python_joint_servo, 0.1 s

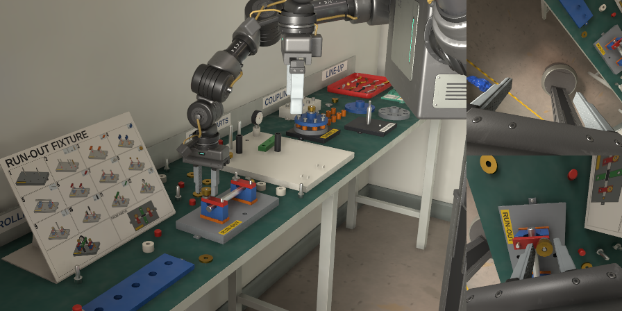R joints 86 -4 -128 59 -55 14 -87, 588 -58 80, 0 0 -100, 92 -39 0, 34. L joints 145 47 -124 128 -76 33 164, 400 330 442, 0 0 -100, 0 -100 0, 110. Torso joints 886. Base. Camera 486 1482 781, 2 -93 -37, -100 -2 0
right.servo_j([1.500, -0.074, -2.229, 1.032, -0.955, 0.251, -1.527])
right.gripper.move(0.034)
left.servo_j([2.526, 0.821, -2.164, 2.239, -1.319, 0.575, 2.870])
left.gripper.move(0.110)
torso.move(0.886)
base.move(0.000, 0.000, 0.000)

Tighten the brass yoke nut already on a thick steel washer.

right.servo_j([1.498, -0.073, -2.226, 1.031, -0.959, 0.252, -2.032])
left.servo_j([2.525, 0.821, -2.164, 2.239, -1.319, 0.574, 2.871])
